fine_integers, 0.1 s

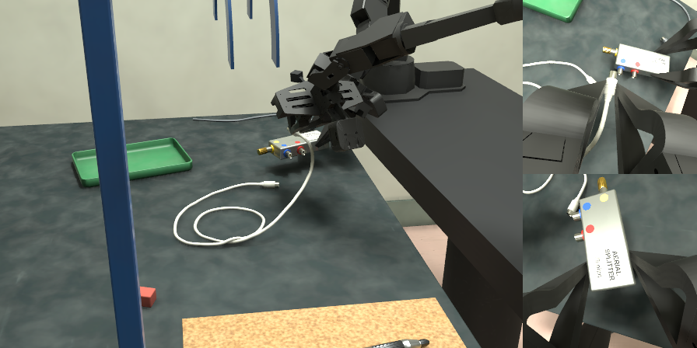R 351 -94 54, 56 19 -81, 34 -94 1, 46. L 413 19 118, 21 -59 -78, -95 -30 -4, 11. Camera 683 1096 541, -17 -89 -42, -98 19 -1
35086,-9354,5389,-28518,-5094,-9408,4559,41252,1876,11754,21355,-15915,7803,1142

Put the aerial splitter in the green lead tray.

35794,-9293,8322,-28379,-5376,-9343,3559,41132,1872,12003,21432,-15486,7797,125
